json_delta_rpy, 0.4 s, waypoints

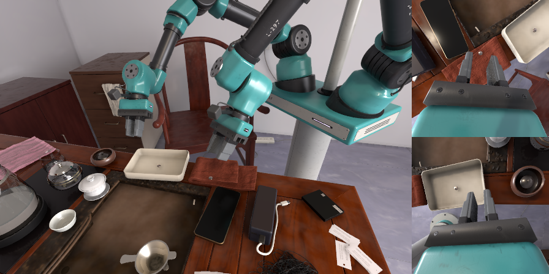R 804 -72 856, 37 54 -76, 82 -58 -1, 16. L 627 152 857, 59 11 -80, 15 -99 -2, 30. Camera 847 534 1204, -36 -75 -56, -88 46 -5

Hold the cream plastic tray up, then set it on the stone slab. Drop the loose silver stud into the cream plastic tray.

{"right": {"position": {"x": 6.5, "y": 7.9, "z": -24.0}, "rotation": {"roll": 0.1, "pitch": -0.2, "yaw": 0.1}}, "left": {"position": {"x": 9.8, "y": -2.9, "z": -32.0}, "rotation": {"roll": -1.3, "pitch": -0.9, "yaw": 0.9}}}
